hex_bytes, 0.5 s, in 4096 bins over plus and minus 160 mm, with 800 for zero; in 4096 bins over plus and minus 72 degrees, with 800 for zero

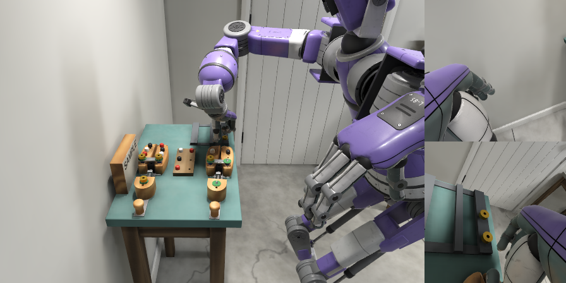R 35 522 876, 0 100 -1, 50 1 86, 17, tips 17 24 106, 17 70 108, 7 44 74, -10 40 66. L 172 242 266, 1 100 0, 99 -1 17, 96, tips 15 12 123, 21 -106 124, 4 -106 125, -13 -107 122. Base. Camera 573, 0 52 85, 100 0 0

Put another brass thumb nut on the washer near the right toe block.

874A1383E7F880A3F0D16800800800800800800800800800800800800800800800800800800000800800800800800800800800800800800800800800800
